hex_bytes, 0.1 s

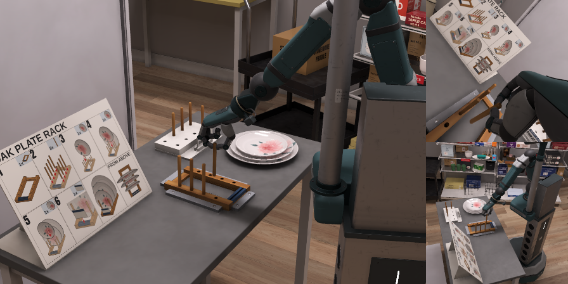R 4 784 1508, -8 100 3, -95 -9 30, 0, tips 18 34 106, 19 54 108, 6 45 63. Base. Camera 939, 0 45 89, 100 0 0

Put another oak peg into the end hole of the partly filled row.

8637C98457FB80C7CEFFF800800800800800800800800800800800800
